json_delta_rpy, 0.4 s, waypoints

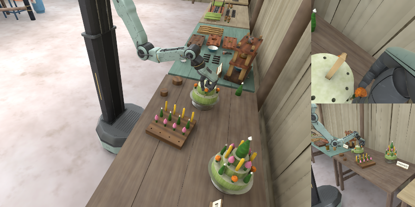R 736 -45 183, 0 -1 -100, 99 13 0, 8, tips 19 36 149, 21 74 150, 8 53 79, -14 51 70. Base. Camera 864 -994 847, -34 67 -66, 88 47 2

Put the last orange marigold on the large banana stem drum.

{"arm": {"position": {"x": -1.3, "y": 2.9, "z": -9.5}, "rotation": {"roll": 0.1, "pitch": 0.5, "yaw": 0.0}, "grip": 0.00, "thumb": {"thumb_x": 2.0, "thumb_y": 7.0, "thumb_z": -2.0}, "index": {"index_x": 0.8, "index_y": -6.5, "index_z": -1.2}, "middle": {"middle_x": -0.1, "middle_y": 0.0, "middle_z": -0.2}, "ring": {"ring_x": 0.0, "ring_y": 0.0, "ring_z": -0.1}}}
